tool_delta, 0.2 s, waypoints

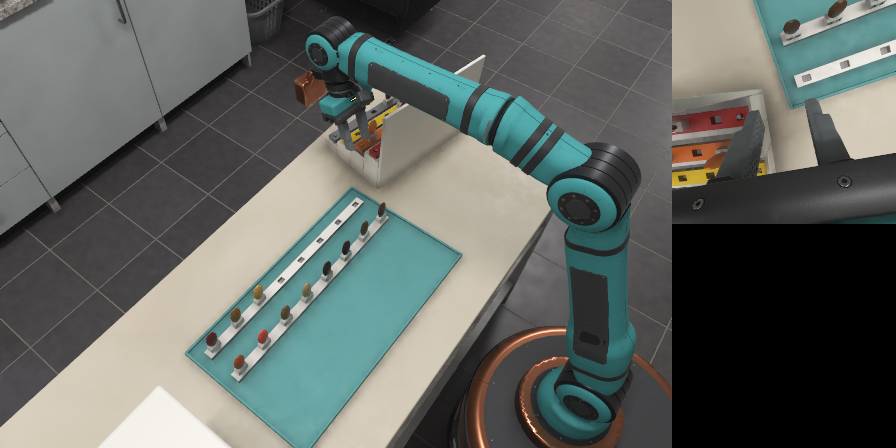R 50 905 877, 25 94 -24, -71 1 -70, 38. Base. Camera 1096, 0 81 58, 100 0 0

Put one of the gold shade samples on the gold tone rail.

R505561517499500498500 B500500500
